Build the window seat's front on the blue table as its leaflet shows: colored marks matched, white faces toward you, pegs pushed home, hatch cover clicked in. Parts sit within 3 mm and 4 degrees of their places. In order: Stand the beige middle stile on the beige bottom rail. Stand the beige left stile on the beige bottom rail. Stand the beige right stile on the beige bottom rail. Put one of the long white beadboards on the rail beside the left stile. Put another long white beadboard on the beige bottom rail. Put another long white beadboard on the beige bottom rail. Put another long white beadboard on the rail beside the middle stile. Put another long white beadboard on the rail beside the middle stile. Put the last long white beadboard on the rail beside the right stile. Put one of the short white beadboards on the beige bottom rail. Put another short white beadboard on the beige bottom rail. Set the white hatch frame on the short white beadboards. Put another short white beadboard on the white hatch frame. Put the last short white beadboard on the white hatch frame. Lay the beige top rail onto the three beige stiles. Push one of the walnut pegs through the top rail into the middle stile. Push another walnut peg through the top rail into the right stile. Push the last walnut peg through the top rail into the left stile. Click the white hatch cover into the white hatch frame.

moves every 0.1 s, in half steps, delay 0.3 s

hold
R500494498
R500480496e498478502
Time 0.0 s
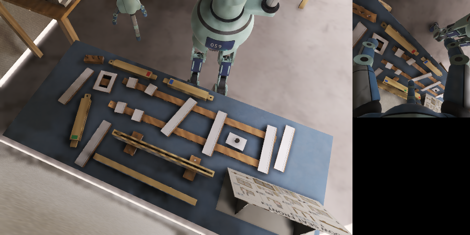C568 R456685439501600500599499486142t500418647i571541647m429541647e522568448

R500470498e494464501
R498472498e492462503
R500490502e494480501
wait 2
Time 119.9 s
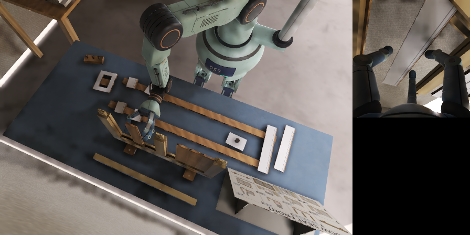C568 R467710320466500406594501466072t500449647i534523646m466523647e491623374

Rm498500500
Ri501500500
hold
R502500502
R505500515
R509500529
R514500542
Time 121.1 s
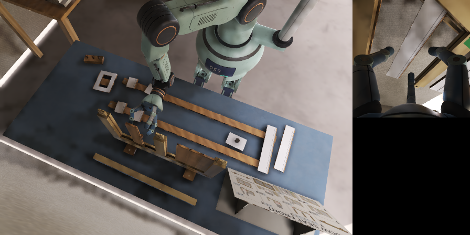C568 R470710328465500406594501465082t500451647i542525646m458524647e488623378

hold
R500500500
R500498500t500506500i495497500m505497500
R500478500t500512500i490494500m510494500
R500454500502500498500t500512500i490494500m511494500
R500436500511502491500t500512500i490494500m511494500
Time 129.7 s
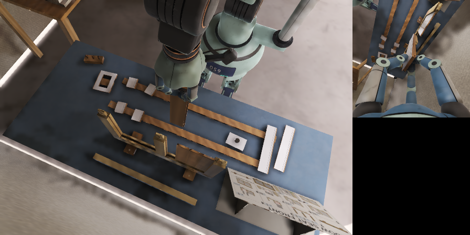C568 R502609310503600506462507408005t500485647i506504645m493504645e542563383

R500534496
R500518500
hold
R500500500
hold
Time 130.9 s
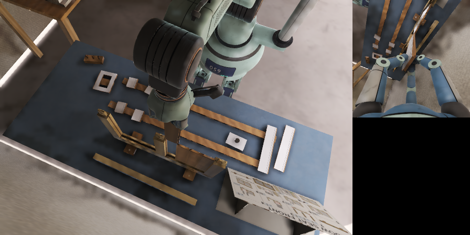C568 R499622301503600506462507408005t500485647i506504645m493504644e538571374

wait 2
R500502502
R500504502
R498508502
R498510500
R500510500
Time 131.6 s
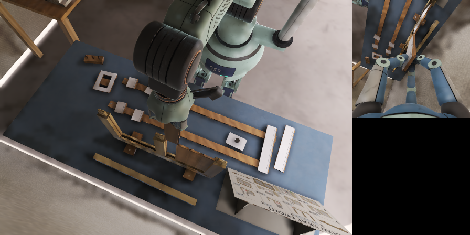C568 R499623302503600506462507408005t500485647i506504645m493504644e538571374

R502508500
R500508500
R500508500
R500508500
R500506500
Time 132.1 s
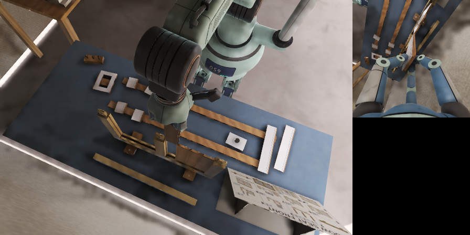C568 R499625302503600506462507408005t500485647i506504645m493504644e538570374

R500500500m502489496
hold
hold
hold
Rt500515493i487492491m512493492
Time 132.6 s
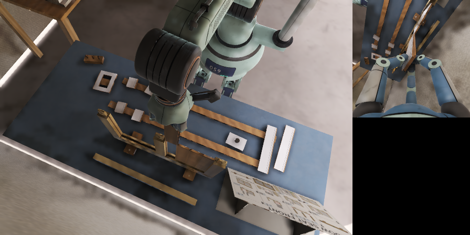C568 R499626302503600506462507408005t500485647i506504645m493504644e538570374

hold
R498498500
R498494500498500496500
R500494500497500494500
R498496500497500494500
R500498500497500494500
hold
R500500500
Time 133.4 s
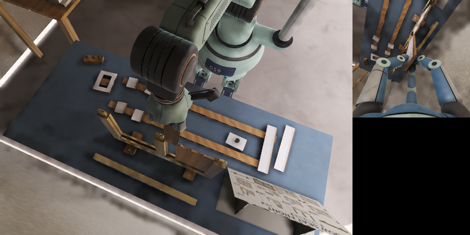C568 R499625302505600505462507408004t500486647i505505645m494505644e537570374

hold
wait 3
R500502500
R500506500
R500508500
R500508500
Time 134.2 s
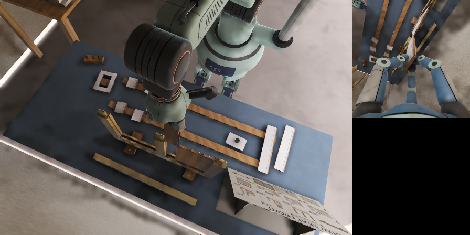C568 R498625302508600504462507408004t500486647i505505645m494505644e536571374

R500510500
R500500500
hold
hold
hold
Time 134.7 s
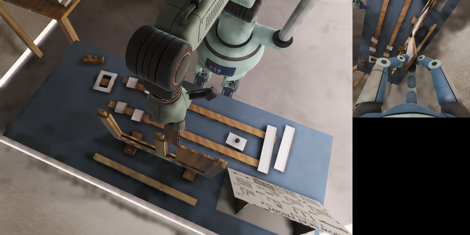C568 R499626302508600504462506408004t500486647i505505645m494505644e537570375

hold
hold
R500494500
R500490500
hold
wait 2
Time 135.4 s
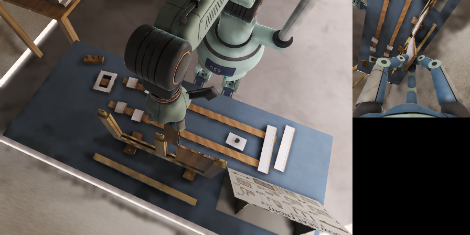C568 R499625302508600504462507408004t500486647i505505645m494505644e537570375

R500490504
R499482508
R499486506
hold
hold
hold
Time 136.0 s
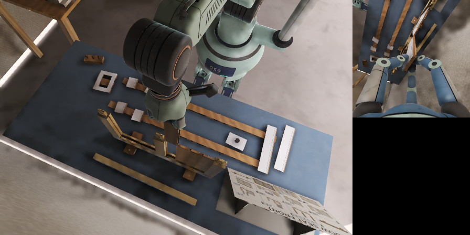C568 R498623302508600504462507408004t500486647i505505645m494505644e537570375

R498500502
R498500504
R498500504
R500500502
hold
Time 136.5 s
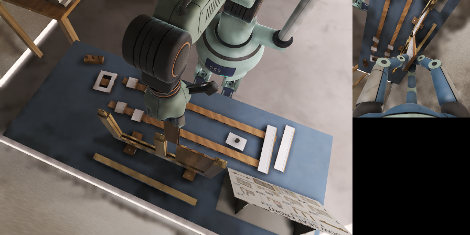C568 R498623303508600504462507408004t500486647i505505645m494505644e537570375

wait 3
R500504500
R500508500
R500508502
R500508502
R502510500
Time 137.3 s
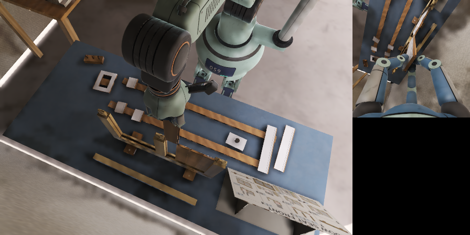C568 R498623303508600504462507408004t500486647i505505645m494505644e537570376

R500510500
R500508500
R500508500
R500508500
hold
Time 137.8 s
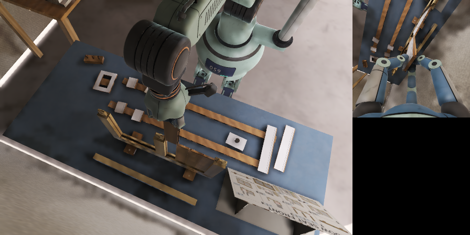C568 R498626303508600504462507408004t500486647i505505645m494505644e537569376

hold
hold
R500524500
R500552498
R502578498502500500500
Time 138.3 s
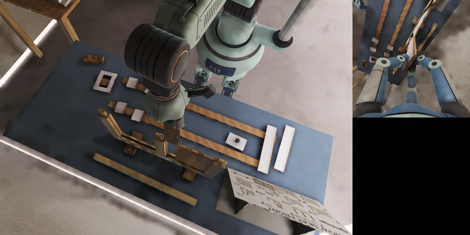C568 R498627303508600504462507408004t500486647i505505645m494505644e537569376

R502590498
R502598498
R500596498
R500600500502500500500
R502596498
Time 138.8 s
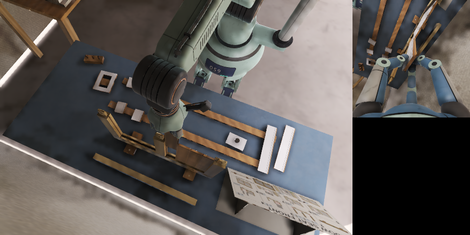C568 R498646303508600505462508408004t500486647i505505645m494505644e537570375

R502596498
R500590500500500502500
R500568500
R500546500
R500528500
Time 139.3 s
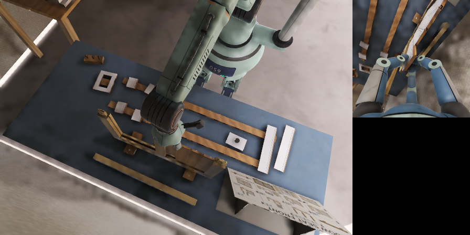C568 R499673303508599506462509408004t500486647i505505645m494505644e534576369

R500522500
R500512500
hold
hold
Rt500510495i491493494m508494495
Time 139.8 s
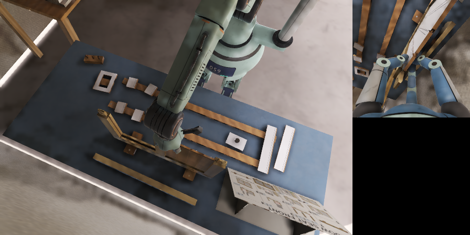C568 R499683303507600506462508408004t500486647i505505645m494505644e532580366

Rt500504498i497498498m503498498
Rt500499500i501501500m499501500
Rt500497500i503502500m497502500
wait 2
Rm499500500
Rt500501500
hold
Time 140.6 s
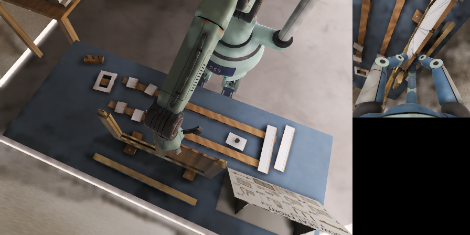C568 R499683303507600506462508408010t500483647i508507645m492507644e532580366

hold
R500476500t500489500i513506501m488506501
R500446500t500477500i525512502m473514502
R500418500t500474500i528514502m470515502
R508410503i521511501m479511501
R543442508504492498500m490505500
R583484516508482499500
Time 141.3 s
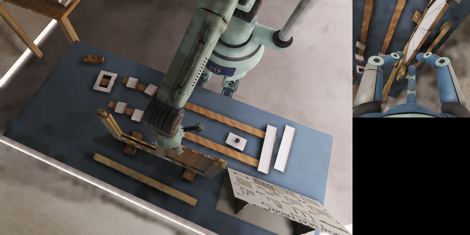C568 R499675303507600506462508408042t500468647i523514647m476515646e533578368

R604526521508476499500
R614548522508472499500
R618558524508468499500
R618558524506468499500
R620560524504468498500
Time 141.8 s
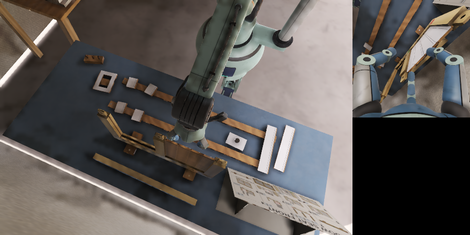C568 R517669307506599511475513404074t500455647i538523647m461523647e542570373

R618558526504466500500
R620558526504464500500
R620560526502462498500
R620560524500462498500
R616556524500462498500
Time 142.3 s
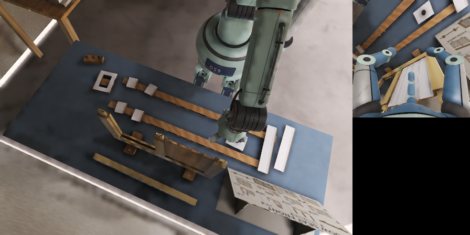C568 R550685314501598518507518402074t500455647i539523647m461523647e555568371

R618558526498462496500
R620560526496462496500
R620560526496460496500
R620558526496460496500
R618558526495462493500
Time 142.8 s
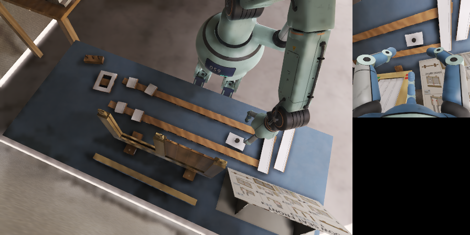C568 R582701322495598517542518411074t500455647i539523647m461523647e570572366

R618558526493464493500
R616558526491466491500
R618558526491464489500
R616556526491466489500
R611556519489468489500
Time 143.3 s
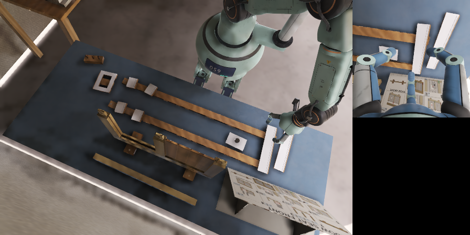C568 R615718329493599510572512432074t500455647i539523647m461523647e591581361

R582548484489474489500
R550542447493480489500
R506530424497490492500
R478524423
R479526450
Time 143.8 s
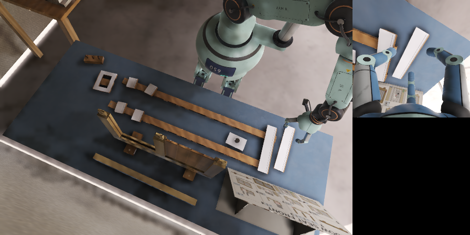C568 R642732331500600501589500455074t500455647i539523647m461523647e610593361

R492532481498500500500
R500522496
hold
hold
hold
